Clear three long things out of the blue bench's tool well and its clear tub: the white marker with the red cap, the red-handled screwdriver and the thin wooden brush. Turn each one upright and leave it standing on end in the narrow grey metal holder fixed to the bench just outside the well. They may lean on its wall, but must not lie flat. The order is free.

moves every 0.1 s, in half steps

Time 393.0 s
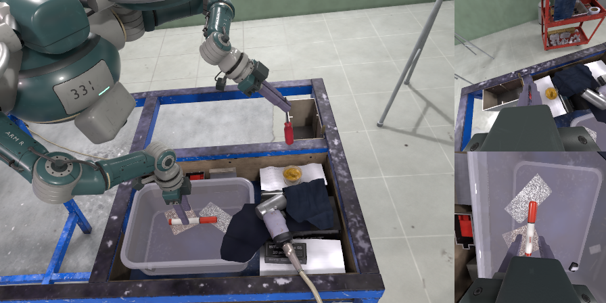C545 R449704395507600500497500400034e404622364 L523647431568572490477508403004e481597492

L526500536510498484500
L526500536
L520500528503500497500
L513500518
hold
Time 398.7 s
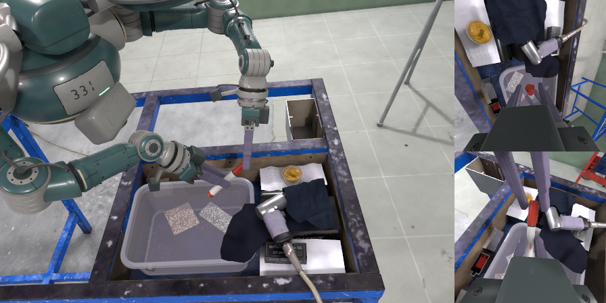C545 R480670394560578519529500404016e399612352 L493660397483590460498459409034e486601474

hold
L501502501500498500476
L503502503
hold
hold
hold
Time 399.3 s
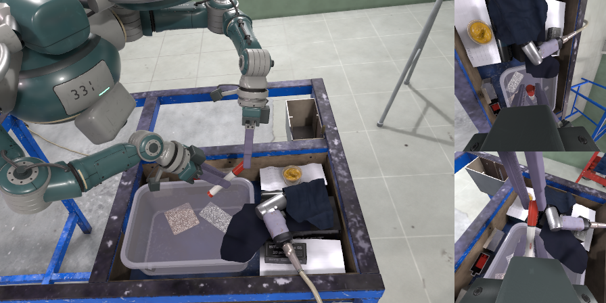C545 R480670394560578519530500405016e399612352 L493660397484590459499459409020e486601474

hold
hold
hold
hold
R500500500500500500517
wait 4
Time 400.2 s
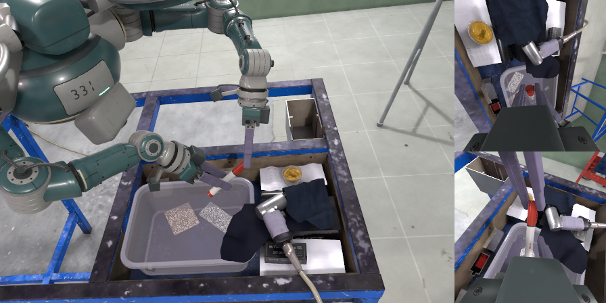C545 R480670394560578519530500405033e399612352 L493660397484590460499459409019e486601474

R500500500
R491490497 L506500511
R474474492 L518498531500500497500
R457460487 L534494552501498490500
R442458483 L547488570501498482500
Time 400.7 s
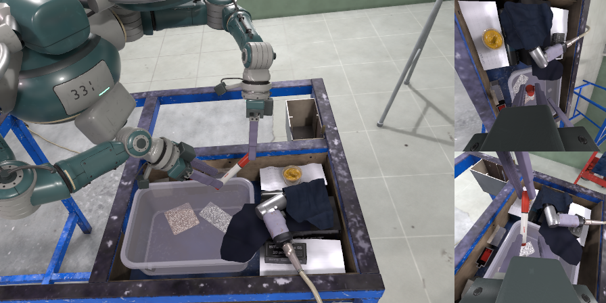C545 R474664392560577519530500405033e396610348 L498660405488591460498459409019e485600479

R439462480 L557484582502500474500
R443472481 L560484591505500472500
R454482487 L563484593508498469500
R467490491 L563484591508498469500
R480494495 L564482592505498469500
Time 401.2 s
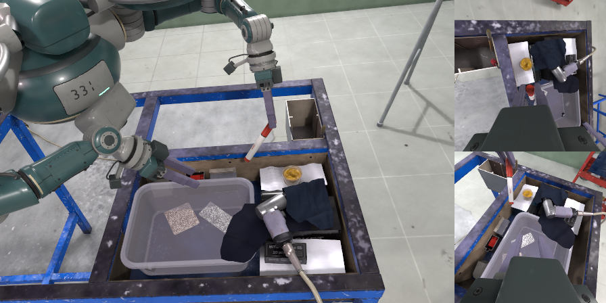C545 R462658388561577519530500405033e386606340 L514655428513592464488465407019e479596496

L563484593506498470500
L563484593508498469500
L563486593508498469500
L563488593508498469500
L564488595511498469500
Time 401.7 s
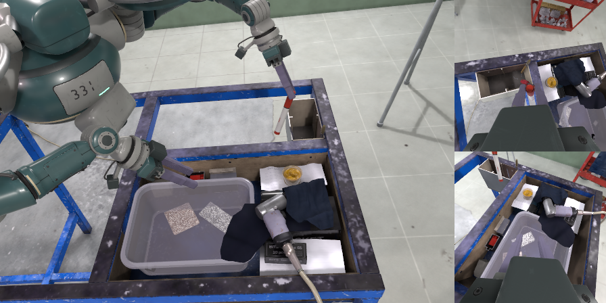C545 R462658388560578519530500405033e385606340 L530652452538587469481475405019e469593508

L564490595511498469500e468494530
L562492592509498470500e472496526
L554494585508496477500e475498520
L548496577505496483500e486500512
L541498564504498490500
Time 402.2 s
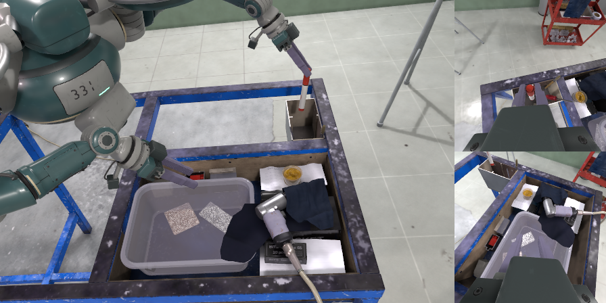C545 R462658388560578519530500405033e385606340 L544650473555580476479485403019e463592514

L532500553
L524500539
L516500527
L510500515
hold
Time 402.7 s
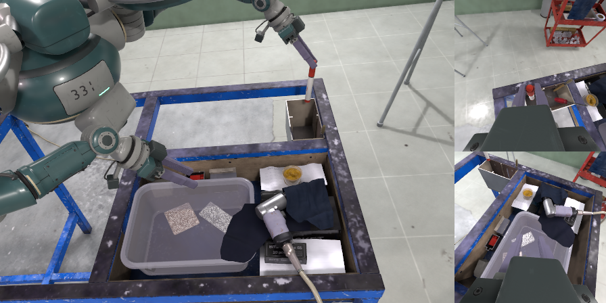C545 R462658388560578519530500405033e385606340 L548650481556579476479486403019e463592514

L501500501
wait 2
L500522500
L500548500
L497572500
L499582499
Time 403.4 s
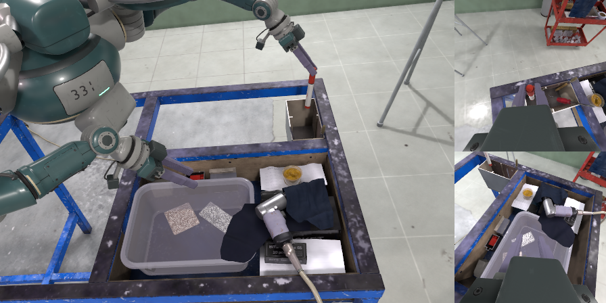C545 R462658388560578519530500405033e385606340 L549658481556579476479486403019e465593512

L499584501500500497500
L499578501
L497566500
L499554499
L500540500
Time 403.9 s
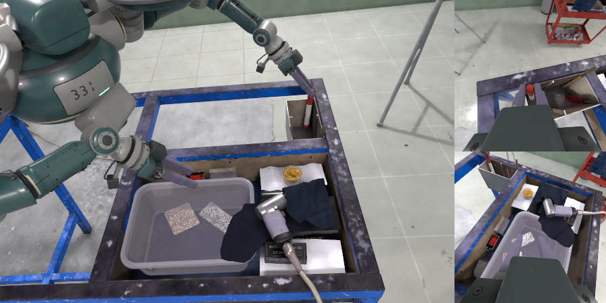C545 R462658388560578519530500405033e385606340 L548676481557579476479486403019e471597507

L501528501
L501514501
hold
hold
hold
L500500500
